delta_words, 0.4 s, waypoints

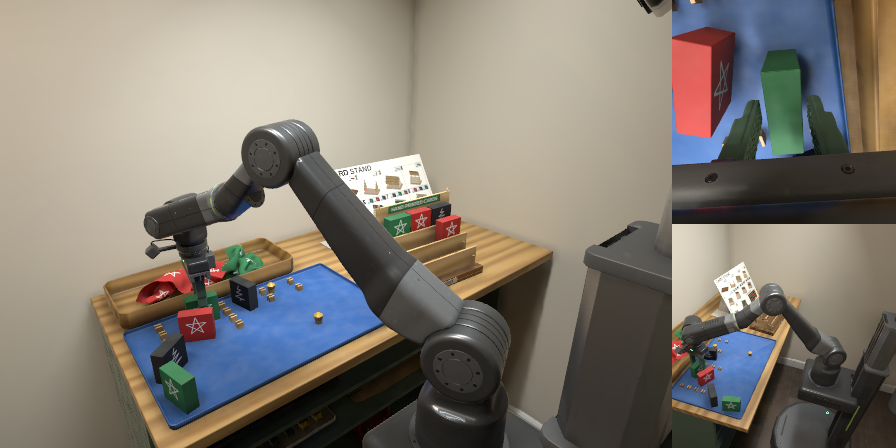R -345 548 924, 0 100 0, -47 0 88, 38. Base. Camera 618, -1 36 93, 100 2 0

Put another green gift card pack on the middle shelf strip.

R up 6 away 1 tipaway 0 close 38 B500500500
